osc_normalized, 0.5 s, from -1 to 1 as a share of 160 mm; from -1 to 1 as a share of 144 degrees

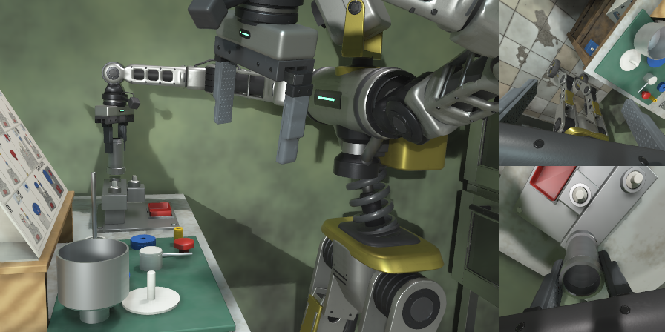R 500 -530 187, 0 0 -100, 67 74 0, 43. L 381 375 351, 0 -25 -97, 34 -91 24, 110. Base. Camera 544 894 416, -29 -94 -19, -96 29 4

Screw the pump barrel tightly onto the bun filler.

[0.021, -0.019, -0.099, 0.000, 0.000, 0.000, 0.42, 0.000, 0.000, 0.000, 0.000, 0.000, 0.000, -1.00, 0.000, 0.000, 0.000]
